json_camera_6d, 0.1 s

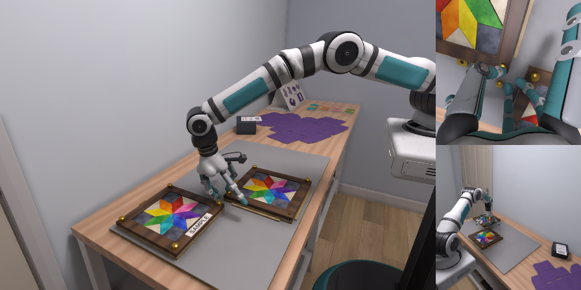R 12 148 823, 26 85 46, -92 37 -17, 26, tips 0 -20 145, 113 -36 129, 13 18 147, -12 17 147, -113 -36 129. Base. Camera 520, -3 -92 -40
{"arm": {"position": [0.012, 0.148, 0.823], "rotation": [0.308, 0.374, -0.875, -0.915, 0.366, -0.166], "gripper": 0.026, "thumb": [0.000, -0.020, 0.145], "index": [0.113, -0.036, 0.129], "middle": [0.013, 0.018, 0.147], "ring": [-0.012, 0.017, 0.147], "little": [-0.113, -0.036, 0.129]}, "base": [0.000, 0.000, 0.000]}

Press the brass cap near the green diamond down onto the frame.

{"arm": {"position": [0.015, 0.160, 0.828], "rotation": [0.308, 0.370, -0.877, -0.920, 0.352, -0.174], "gripper": 0.034, "thumb": [0.000, -0.029, 0.149], "index": [0.113, -0.036, 0.129], "middle": [0.015, 0.021, 0.147], "ring": [-0.015, 0.020, 0.147], "little": [-0.112, -0.036, 0.129]}, "base": [0.000, 0.000, 0.000]}
